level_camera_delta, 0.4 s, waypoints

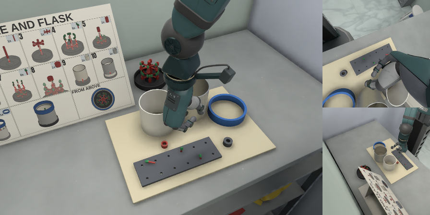R 70 468 415, 43 80 42, -58 60 -55, 8, tips 20 18 125, 20 42 115, 6 40 64. Base. Camera 573, 0 72 70, 100 1 0

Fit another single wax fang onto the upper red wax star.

R515527461500415499500t500499500i500500500m500500500 B500500500
